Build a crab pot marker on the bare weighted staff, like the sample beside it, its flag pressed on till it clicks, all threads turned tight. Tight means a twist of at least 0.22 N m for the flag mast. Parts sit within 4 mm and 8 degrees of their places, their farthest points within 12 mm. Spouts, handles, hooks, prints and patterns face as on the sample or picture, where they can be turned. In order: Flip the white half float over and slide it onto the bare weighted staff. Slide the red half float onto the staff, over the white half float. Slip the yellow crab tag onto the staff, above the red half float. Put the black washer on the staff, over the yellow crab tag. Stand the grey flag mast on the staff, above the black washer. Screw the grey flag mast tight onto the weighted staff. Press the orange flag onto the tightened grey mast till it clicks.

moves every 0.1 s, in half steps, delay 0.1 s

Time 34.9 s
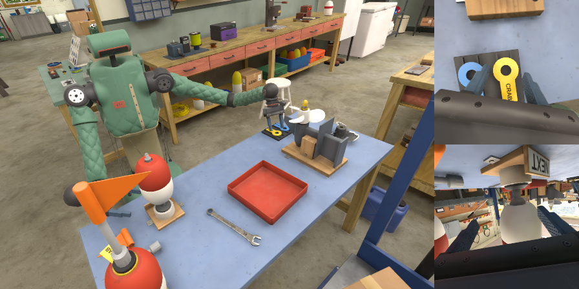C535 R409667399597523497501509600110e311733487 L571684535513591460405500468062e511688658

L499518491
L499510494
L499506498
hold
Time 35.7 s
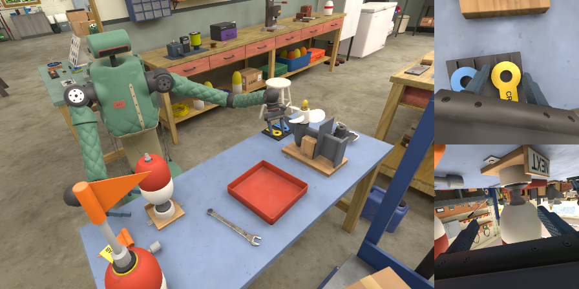C535 R409667399597523497501509600110e311733487 L571689534513591460405500468057e510689658

hold
L497494499500500500497
hold
L498496501
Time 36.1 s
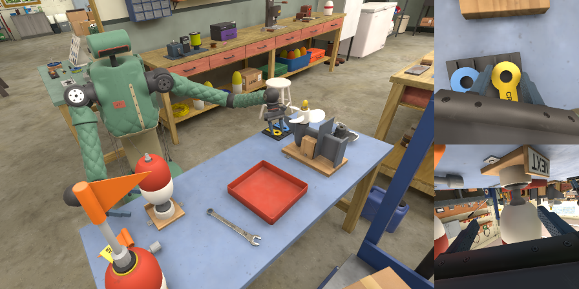C535 R409667399597523497501509600110e311733487 L571689533513591460405500468052e510689658

hold
hold
hold
L498486501
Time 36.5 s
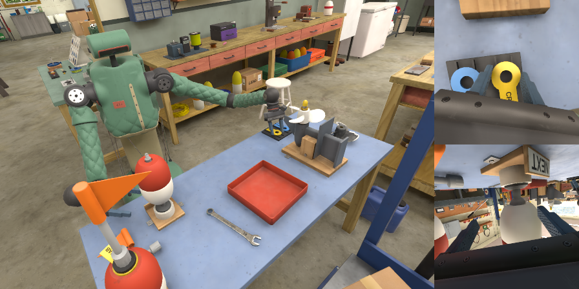C535 R409667399597523497501509600110e311733487 L571689534513591460405500468052e510689658

L496474500
L488454500
L481438500
L467422497
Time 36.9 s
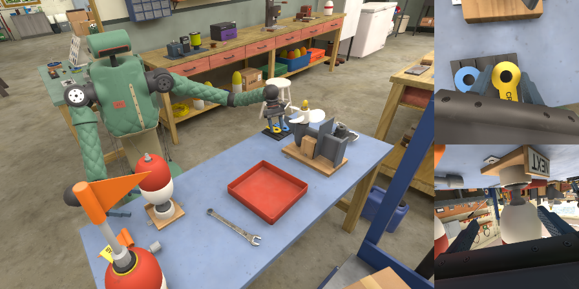C535 R409667399597523497501509600110e311733487 L570682533513591460405500468052e511687657

L451416493
L434420489499500503500e520474483
L420424486500502507500e521470484
L414434483500504512500e527440502
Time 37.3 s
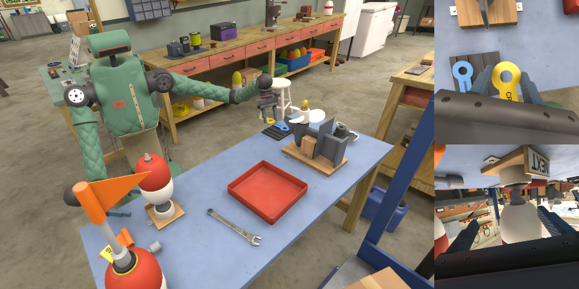C535 R409667399597523497501509600110e311733487 L558666531512591460405499468052e515681656

L408440478498504515500e528432504
L400444473498504520500
L399448471499506524500
L399448467499506524500
